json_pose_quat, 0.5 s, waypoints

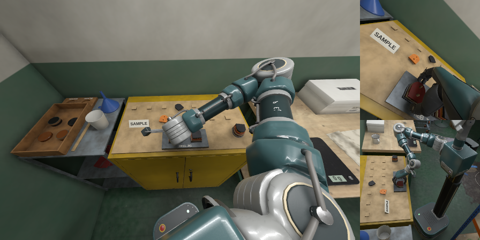R 412 -152 56, -1 0 -100, 91 -40 -1, 60, tips 15 9 125, 24 84 125, 6 84 125, -10 41 60, -22 40 54. Base. Head -27 51. Camera 121 -39 559, 56 -28 -78, -45 -89 0
{"arm": {"position": [0.412, -0.152, 0.056], "rotation": [0.002, -0.838, -0.546, 0.002], "gripper": 0.060, "thumb": [0.015, 0.009, 0.125], "index": [0.024, 0.084, 0.125], "middle": [0.006, 0.084, 0.125], "ring": [-0.010, 0.041, 0.060], "little": [-0.022, 0.040, 0.054]}, "base": [0.000, 0.000, 0.000], "head": [-0.471, 0.887]}

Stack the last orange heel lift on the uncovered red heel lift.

{"arm": {"position": [0.418, -0.151, 0.094], "rotation": [0.003, -0.821, -0.571, 0.002], "thumb": [0.015, 0.009, 0.124], "ring": [-0.010, 0.040, 0.065], "little": [-0.022, 0.040, 0.058]}}
